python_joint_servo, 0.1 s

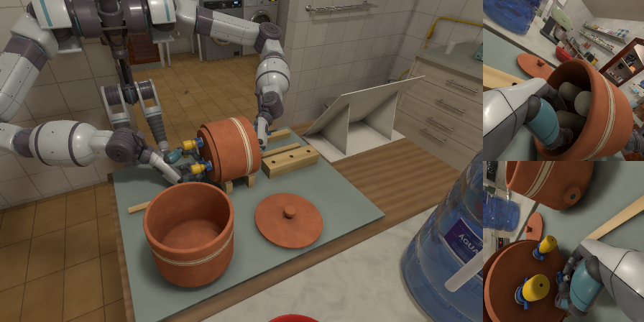R joints 81 36 -76 104 67 -31 120, 700 137 69, -11 99 -12, 71 0 -71, 8, tips 25 37 133, 27 75 135, 9 56 78. L joints 74 71 -69 102 141 -22 8, 704 250 86, -5 -93 -37, -99 0 14, 41, tips 21 -28 153, 30 -88 154, 5 -90 154. Torso joints 461. Base. Camera 1372 -52 656, -68 35 -64, 44 90 2
right.servo_j([1.413, 0.635, -1.327, 1.811, 1.164, -0.535, 2.091])
right.gripper.move(0.008)
right.move_thumb(0.025, 0.037, 0.133)
right.move_index(0.027, 0.075, 0.135)
right.move_middle(0.009, 0.056, 0.078)
left.servo_j([1.289, 1.237, -1.206, 1.783, 2.462, -0.384, 0.143])
left.gripper.move(0.041)
left.move_thumb(0.021, -0.028, 0.153)
left.move_index(0.030, -0.088, 0.154)
left.move_middle(0.005, -0.090, 0.154)
torso.move(0.461)
base.move(0.000, 0.000, 0.000)

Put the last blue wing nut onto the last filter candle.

right.servo_j([1.413, 0.635, -1.327, 1.811, 1.163, -0.536, 2.092])
right.gripper.move(0.011)
right.move_thumb(0.024, 0.034, 0.133)
right.move_index(0.027, 0.077, 0.136)
left.servo_j([1.287, 1.236, -1.204, 1.783, 2.464, -0.383, 0.141])
left.gripper.move(0.026)
left.move_thumb(0.025, -0.056, 0.145)
left.move_index(0.029, -0.070, 0.149)
left.move_middle(0.006, -0.081, 0.152)
